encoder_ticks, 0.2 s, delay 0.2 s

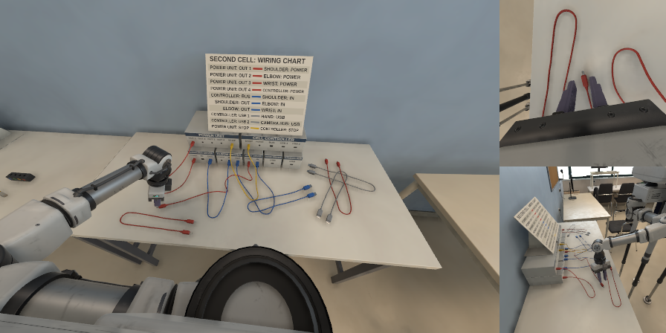R joints -96 101 107 111 -77 -82 -127, 547 395 61, -12 34 -93, 94 35 1, 26. Torso joints 646. Base. Head 5 49. Camera 248 7 635, 66 6 -75, 9 -100 0
952,3201,3263,3311,1170,1112,602,26,646,0,0,2048,2106,2602

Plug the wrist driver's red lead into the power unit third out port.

954,3197,3267,3308,1175,1114,602,26,646,0,0,2048,2106,2602
